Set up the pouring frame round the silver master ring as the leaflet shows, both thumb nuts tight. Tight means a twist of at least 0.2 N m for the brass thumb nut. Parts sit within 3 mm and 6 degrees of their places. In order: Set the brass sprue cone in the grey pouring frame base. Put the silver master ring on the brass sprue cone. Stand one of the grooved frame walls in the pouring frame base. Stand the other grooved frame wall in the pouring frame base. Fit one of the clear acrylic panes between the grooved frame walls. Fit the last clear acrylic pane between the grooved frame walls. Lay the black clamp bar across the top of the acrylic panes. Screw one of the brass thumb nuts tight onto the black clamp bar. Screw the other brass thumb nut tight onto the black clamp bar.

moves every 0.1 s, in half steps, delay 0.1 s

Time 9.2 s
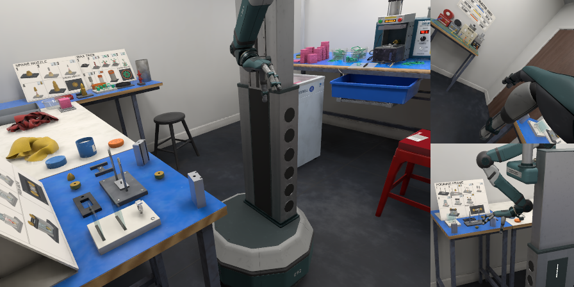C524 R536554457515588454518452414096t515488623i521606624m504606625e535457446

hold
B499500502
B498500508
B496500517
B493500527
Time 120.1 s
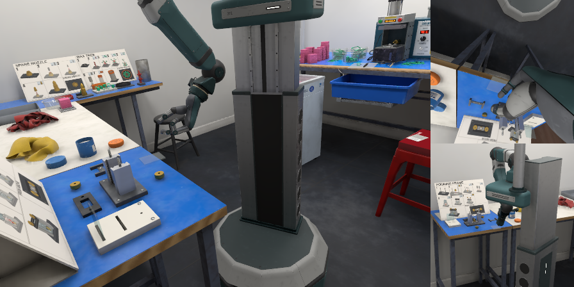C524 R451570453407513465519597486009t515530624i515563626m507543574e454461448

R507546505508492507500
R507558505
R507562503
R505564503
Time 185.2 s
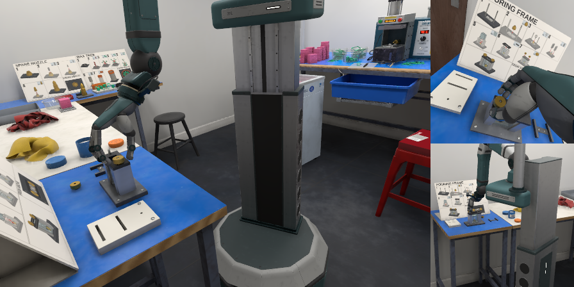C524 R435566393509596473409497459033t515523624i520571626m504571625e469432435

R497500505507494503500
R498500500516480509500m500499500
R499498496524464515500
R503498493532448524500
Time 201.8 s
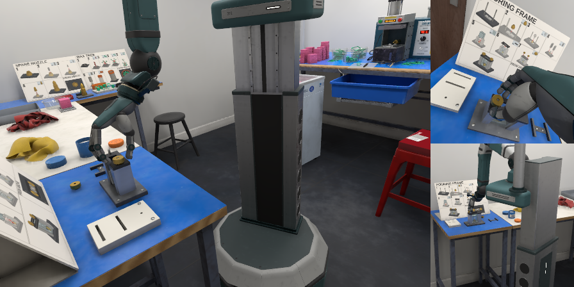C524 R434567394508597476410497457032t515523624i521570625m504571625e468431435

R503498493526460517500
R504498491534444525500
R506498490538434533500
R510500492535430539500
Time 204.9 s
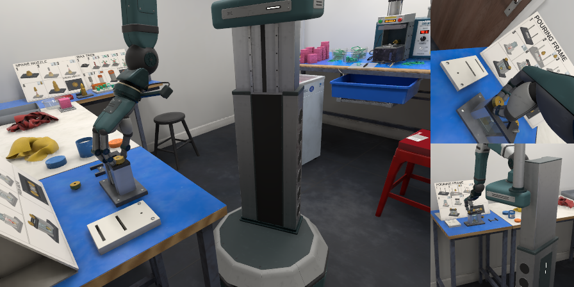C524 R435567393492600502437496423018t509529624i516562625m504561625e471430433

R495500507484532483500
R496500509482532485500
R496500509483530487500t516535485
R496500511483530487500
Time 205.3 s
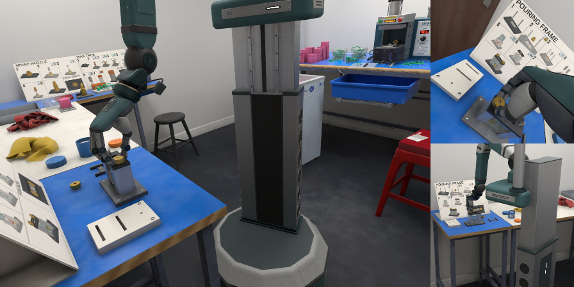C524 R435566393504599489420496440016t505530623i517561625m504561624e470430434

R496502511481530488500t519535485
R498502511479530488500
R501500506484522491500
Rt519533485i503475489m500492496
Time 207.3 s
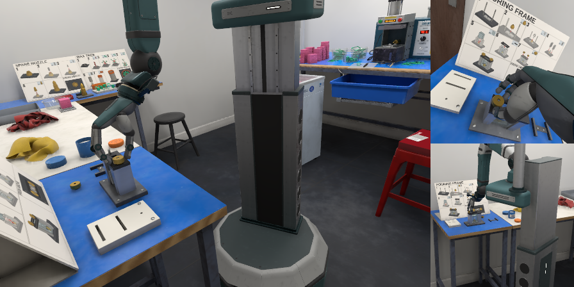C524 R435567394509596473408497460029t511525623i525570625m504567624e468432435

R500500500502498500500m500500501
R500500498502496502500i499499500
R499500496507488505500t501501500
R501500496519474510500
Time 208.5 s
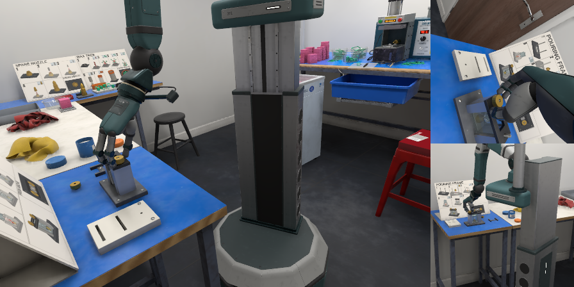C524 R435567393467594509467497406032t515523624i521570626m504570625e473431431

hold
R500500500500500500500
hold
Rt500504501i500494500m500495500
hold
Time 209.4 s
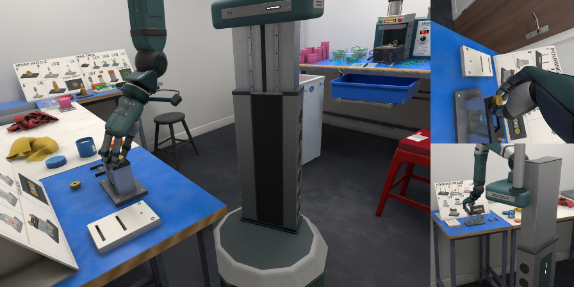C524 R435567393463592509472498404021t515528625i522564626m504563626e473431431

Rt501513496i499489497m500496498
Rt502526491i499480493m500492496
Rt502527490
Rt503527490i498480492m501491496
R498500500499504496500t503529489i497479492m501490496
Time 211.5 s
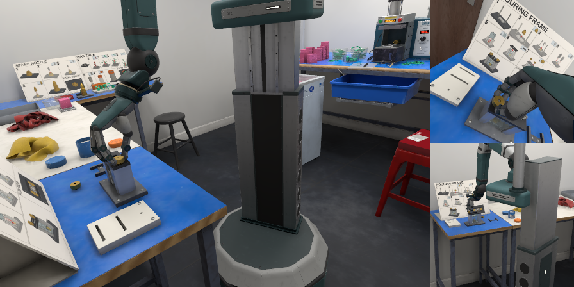C524 R435567394507598480412497452014t507532623i526559626m505562625e469431435

hold
hold
Rt517536483i498476489
R497500505
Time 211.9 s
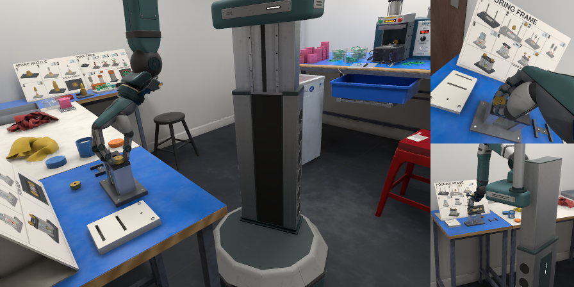C524 R435566393509596473409497459016t511530624i521560626m505563625e469432435

Rt510521493i498486495m500491497
Rt500502500i498499500m500499500
Rt499498500i499502500m500502500
Rt500496500i499504500m500504500
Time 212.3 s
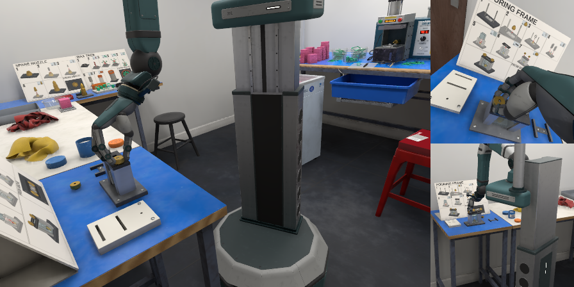C524 R435566393508596473409497459018t511530624i523561626m504563626e469432435

Rt501492499i500510499m500509499
Rt503493500i499509499m500509500
Rt503497500i499506499m500505500
Rt503501500i499501499m500499500
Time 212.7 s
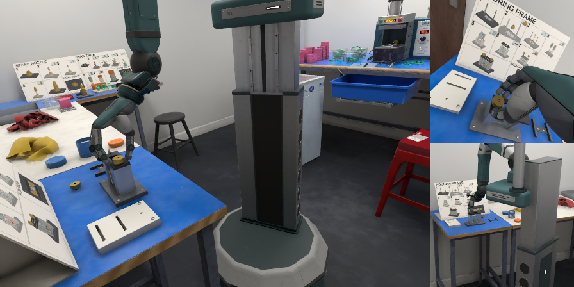C524 R435566394509596473408497460035t512522624i522571625m504573625e469432435

Rt502502500i499499500
R500500500502496502500
R500500498509488504500
R501498496519474510500i500499500
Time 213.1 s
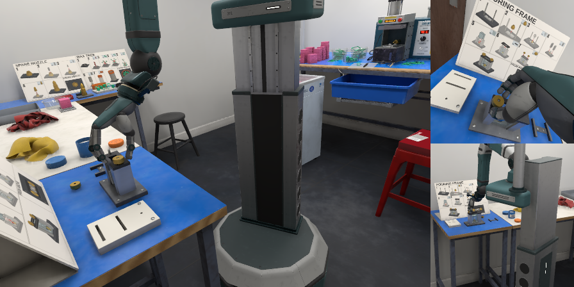C524 R435567394508596475409497458033t515523624i521571625m504571625e469431435

R503498493529458518500
R505498493535444527500
R507498492536434533500
R509500494535430539500
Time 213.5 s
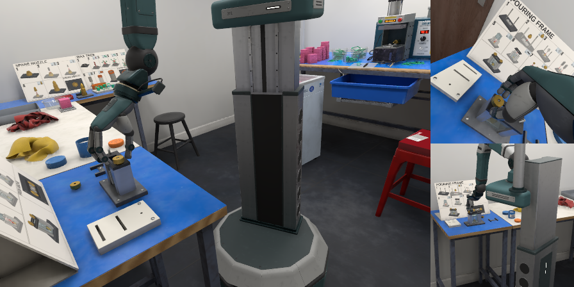C524 R435567394501600493424496435032t515523624i521570625m504571625e470430434

R509502496530434543500
R510504498524442542500
R508502498516458533500
R504500499508478517500
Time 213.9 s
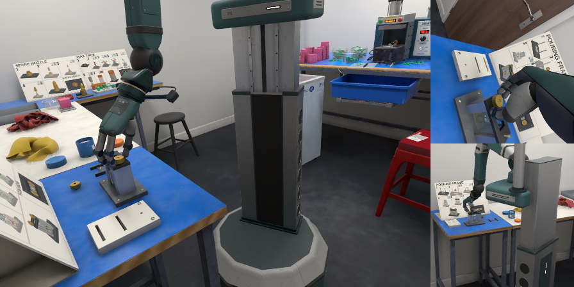C524 R435567393471595509463497407032t515523624i521570625m504571625e472430432

hold
R500500500500500500500
hold
R500492500t500496500i500504500m500504500
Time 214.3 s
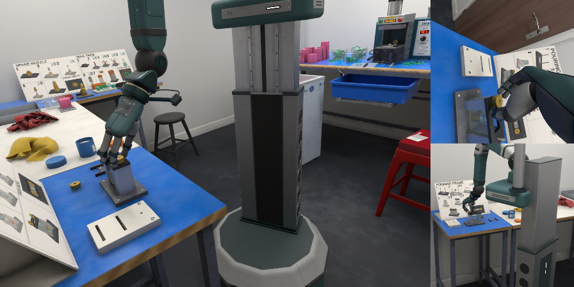C524 R435567393463592509472498404032t515523624i521570625m504571625e473431431

R500474500
R490462502496504501500
R473460508490512502500
R450470513477520507500
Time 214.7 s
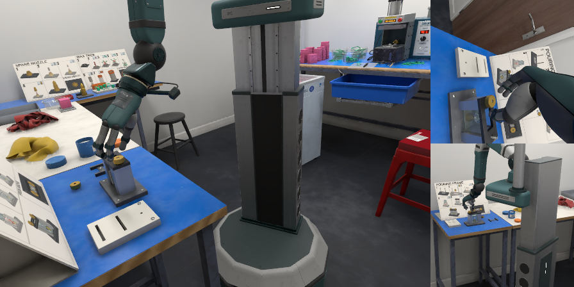C524 R433560394462592507468494405040t515520624i521574625m504575625e473426434

R425486521461530517500
R412502529449534519500
R413516533450534515500
R417524534462532502500
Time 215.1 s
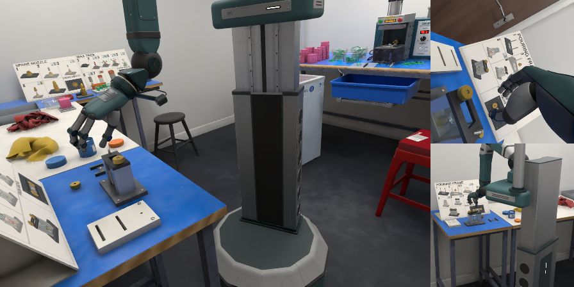C524 R419559397454588491453467418040t515519624i521574625m504575625e467432437

R419532532478530484500
R421540532492530465500
R424550529505530448500
R432560525513530440500
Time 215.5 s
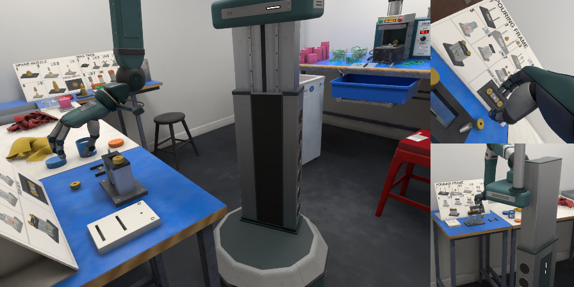C524 R403566403465593489431467436040t515519624i521574625m504575625e459441443

R449568519515526446500
R467568516510520461500
R486554509505512478500
R495534505
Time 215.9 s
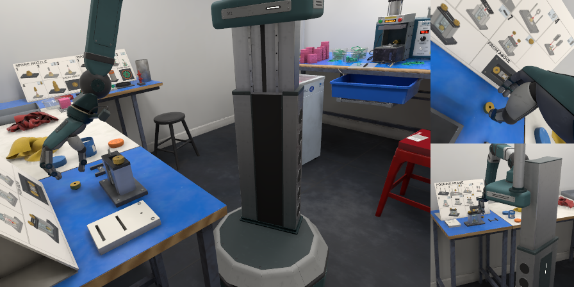C524 R395581407498600500415498448040t515519624i521574625m504575625e455449447

R500516502
hold
hold
hold
R498510502t501503500i500499500
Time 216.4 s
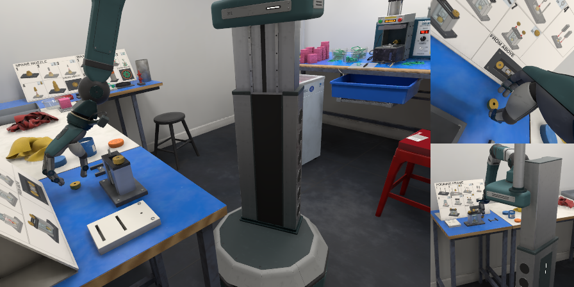C524 R395584407500600500414500449040t515519624i521574625m504575625e454454447

R498522502t501512498i500493499m500496499
R500528502t501504500i500497500m500499500
R502524500t501513497i500491498m500495499
R500514500t500500501i500499500m500499500
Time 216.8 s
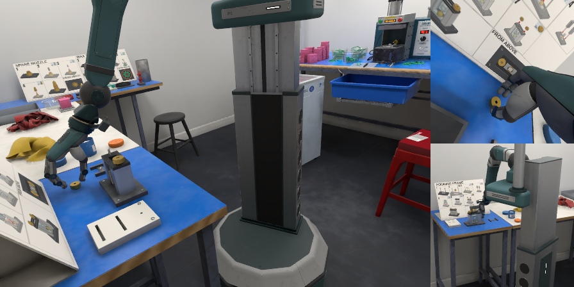C524 R395587408500600500414500449029t516527623i521570625m504573625e454457447

Rt500508499i500494499m500497500
Rt499492502i500504501m500500501
Rt499492501i500505501
Rt499495501i500504501m500496500
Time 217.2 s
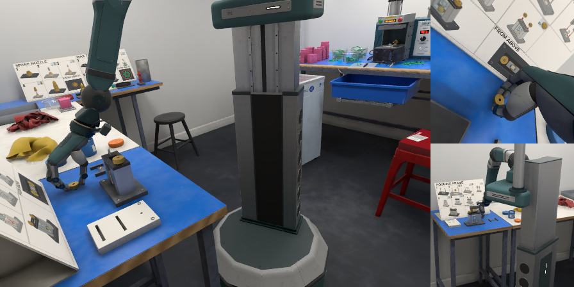C524 R395589408499600500414500449027t515527624i521568625m504570625e454459447

hold
Rt500501500m500495500
Rm500496500
Rm500496500
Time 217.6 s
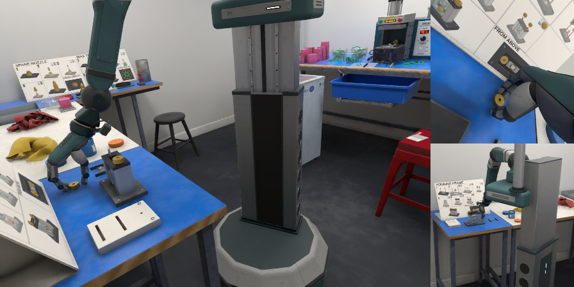C524 R395589408499600500414500449030t515524624i521571626m505566625e454459447

Rm500495500
Rm500495500
Rm500495500
Rm500495500
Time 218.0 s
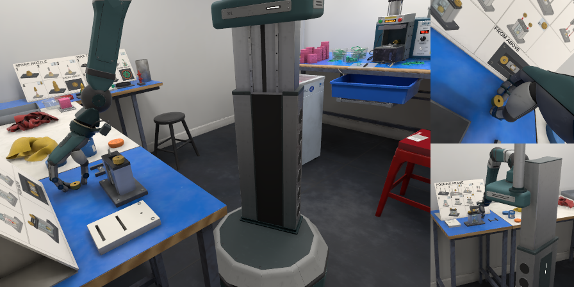C524 R395589408499600500414500449026t515524624i521571626m505560625e454459447

Rt500502500i500498500m499500500
Rt501506499i500496499m500500499
Rt501505499i500497499
Rt500504499i500498499m500498499
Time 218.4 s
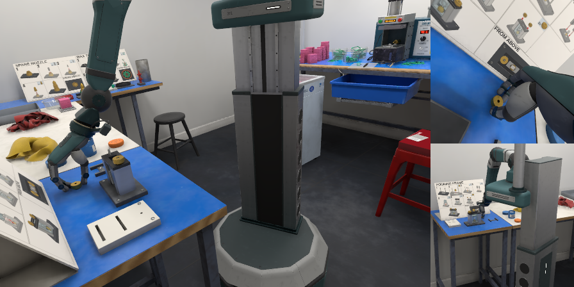C524 R395589408499600500414500449024t515525624i521569625m504560625e454459447

Ri500499500m500497499
R500498500
R500484500
R502468500t499502500
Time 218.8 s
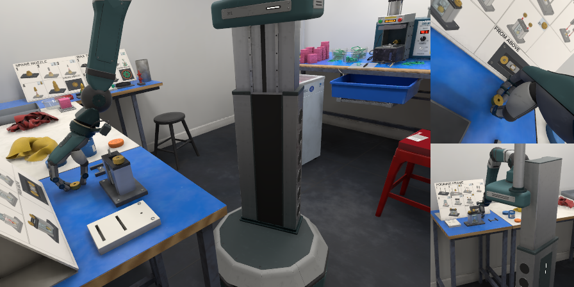C524 R395589408499600500414500449022t516527624i521567625m504560625e454458447

R508450500t500503500
R516440500
R527436500500498500500t500503501i500497501m500497501
R529448500t500503501
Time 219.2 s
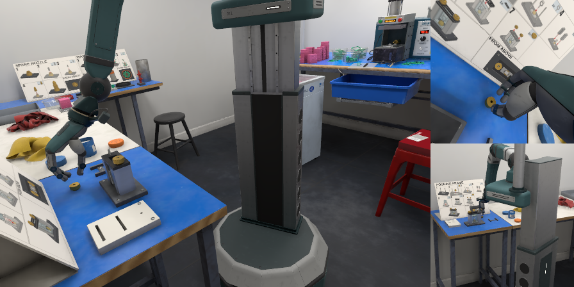C524 R397578408499600500414499448017t515530624i521567625m504557625e455446447

R518472500t500504500i500496500m500496500
Rt500505500i500494500m500495500
Rt500505500i500494500
R500500500500500500500t500505500i500495500
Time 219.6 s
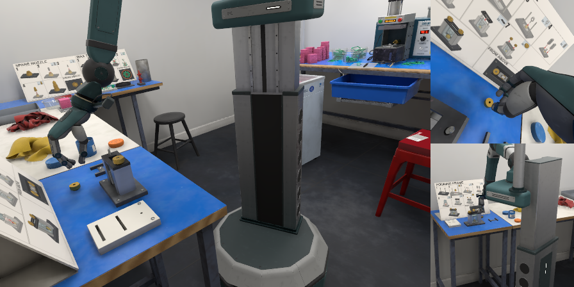C524 R400573408499600500415499448009t515534624i521562625m504553625e456442447

Rt500505500i500494500
R498504498t500490500i500508500m500517500
R489516496t500481500i500517500m500522500
R482530494
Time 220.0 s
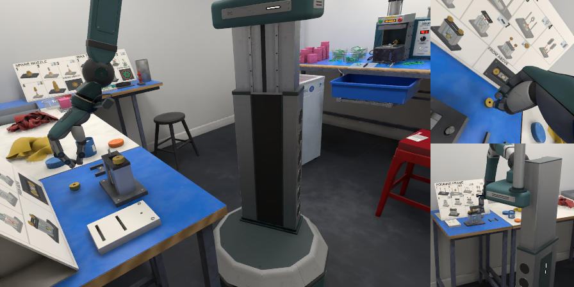C524 R400573408499600499415499448004t515537625i521558626m504554626e456442447

R476542493502502498500m500510500
R478544493
R487538497
R496524499
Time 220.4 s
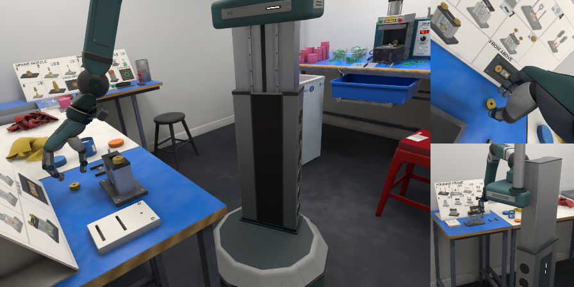C524 R396581406501600500414501448039t515520625i521574626m504574626e455451446

R498510500
R500502500
hold
hold
R500510500t500504500i500497500m500499500
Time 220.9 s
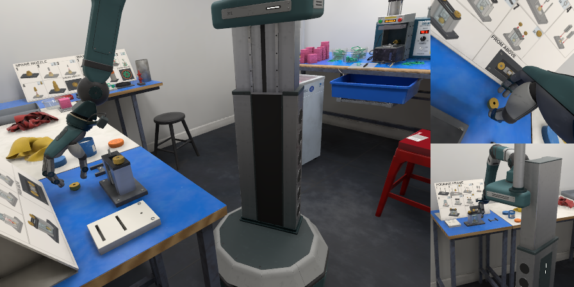C524 R395584406500600500414500448040t515520625i521574626m504574626e455454446

R500522500500500502500t500509499i500494499m500497499
R500526500t500504499i500497499m500498499
R500522500t500499500m500498500
R500514500i500501500
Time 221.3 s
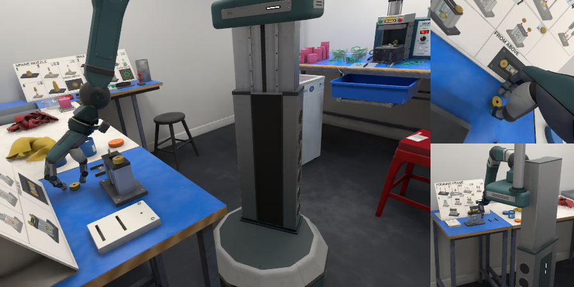C524 R395588406500600500415500448030t515525624i521570625m504572625e454459446

hold
hold
R500498500500500500500
hold
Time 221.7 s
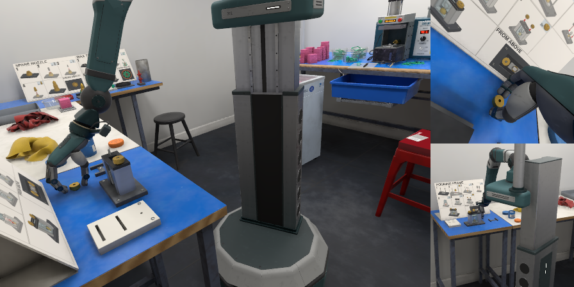C524 R395589406500600500415500448033t515523624i521571625m504571625e454460446

R500500500
Rt500505500i500496500m500495500
hold
Rt500505500i500496500m500495500
Rt500504500i500496500m500495500
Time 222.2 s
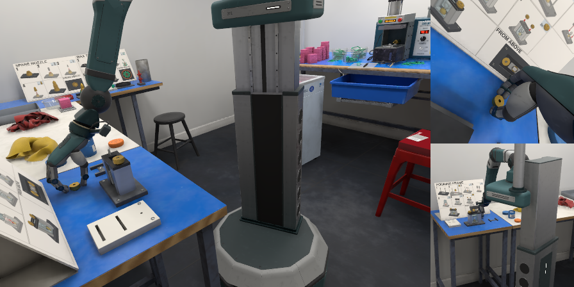C524 R395589406500600500415500448027t515526624i521568625m504567625e454460446

Rt500504500i500496500m500495500
Rt500499500i500501500m500495500
Rt500502499i500499499m500499499
Rt500507498i500497499
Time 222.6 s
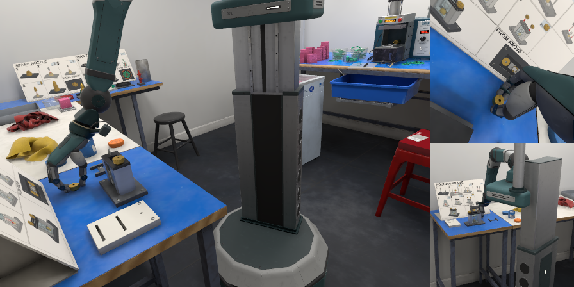C524 R395589406500600500415500448022t515527625i521566625m504562626e454460446

hold
Rt500505499i500498500
Rm500498499
Ri500497499
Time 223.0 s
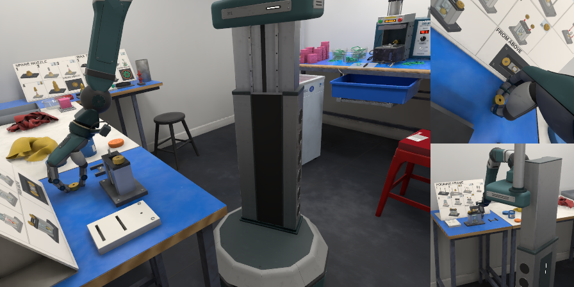C524 R395589406500600500415500448021t515529624i521565625m504564625e454460446

R500490500t500505499
R502472500
R508450500m500498500
R519434502500498500500
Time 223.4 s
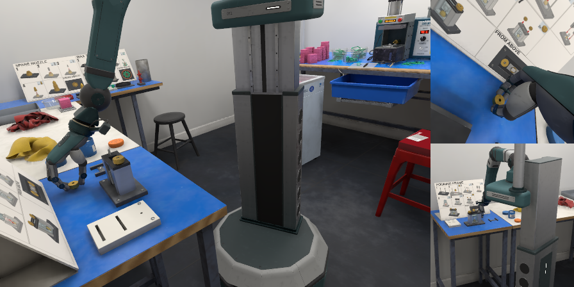C524 R395586406500600500415500448020t515529624i521565625m504564625e455454446

R531428501t501506499i499496500
R542430503500496500500i499496499
R552434503500494500500t501507499i499495499m500497499
R558440504502494500500i500494499
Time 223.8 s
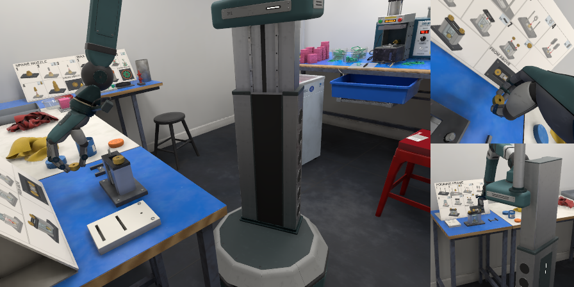C524 R402571407499600500416499446020t516529624i521565625m504563625e458437446

R564446504502494498500t500508498
R568452503500494498500
R568464503500494500500
R564480502502492500500
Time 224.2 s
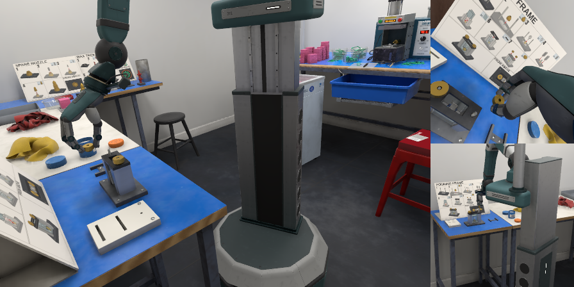C524 R414561408499600500418499443019t516530624i521565626m504563625e462427446

R549500501502494498500
R527518500
R510524498
R502514498
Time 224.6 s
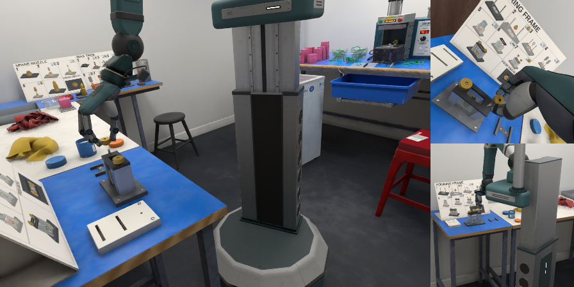C524 R424560408500600500420500440019t516530624i521565626m504563625e465424444

hold
hold
hold
R500504500
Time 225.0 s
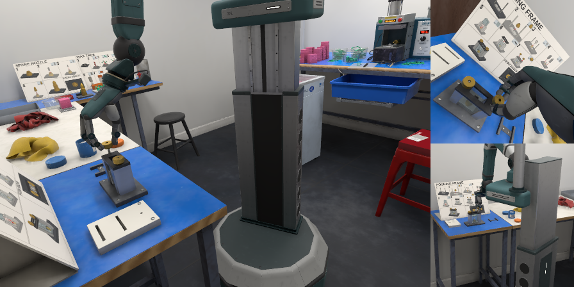C524 R424562408500600500420500440019t516530624i521565626m504563625e465425443

R500508500
R500512502
R500512502
R500512500
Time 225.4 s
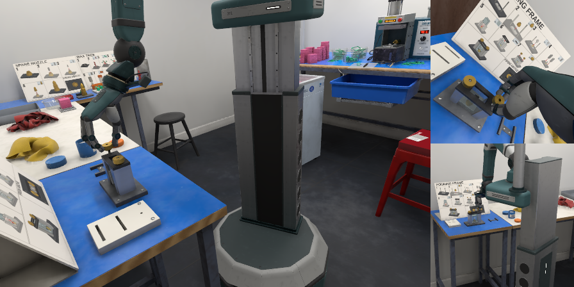C524 R424564408500600500420500440019t516530624i521565626m504563625e464426443

R500510500
R500506500
R500502500
hold
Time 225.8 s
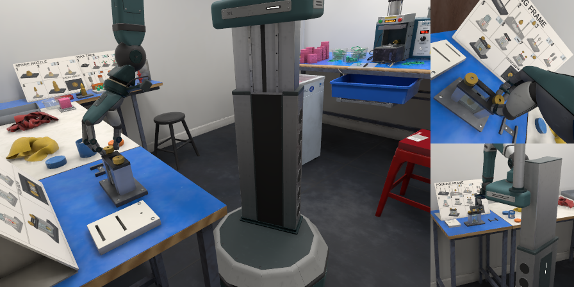C524 R424566408500600500420500440019t516530624i521565626m504563625e464428443

hold
R495500479500496500500t500504499i500497499m500498499
R489500457500494500500t500501500i500499500m500499500
R475498452t501500500i500504501m500503501
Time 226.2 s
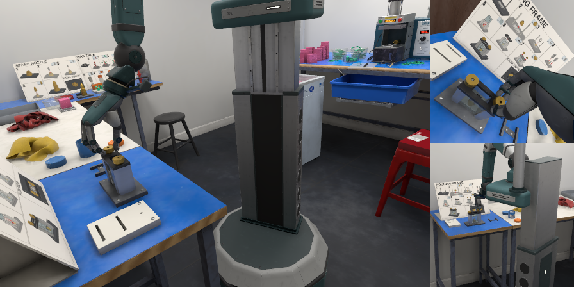C524 R424566406500600500421500439022t514526625i521562625m504562625e464429442

R463500463t500501499i500507500m500506500
R456500487500502500500t498500499i500507500m500508500
R459498509500506500500t497499499m500505500
R473500528500508500500t496497499i500502500
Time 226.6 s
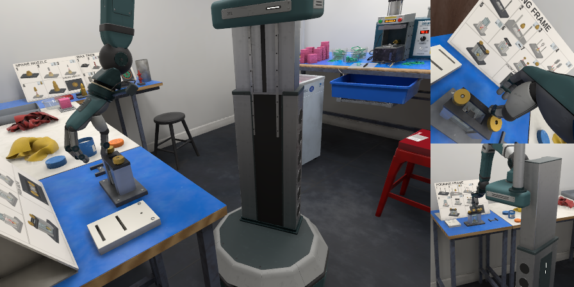C524 R416566401500600500420500439029t518526624i521570625m504570625e463431442

R490500539500506502500t496497500
R512502538500504502500t496495500
R530502532
R542502513500498500500t499493501
